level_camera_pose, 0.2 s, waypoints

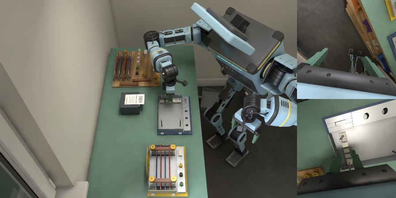R 32 1380 1192, -1 100 0, -3 0 -100, 31. L 365 1244 828, 0 100 0, -65 0 76, 110. Base. Camera 1445, -5 76 65, 100 7 0
R508845548499600500497500400031 L591811457500600500435500576110 B500500500

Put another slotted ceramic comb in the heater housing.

R507836550500600500492500400031
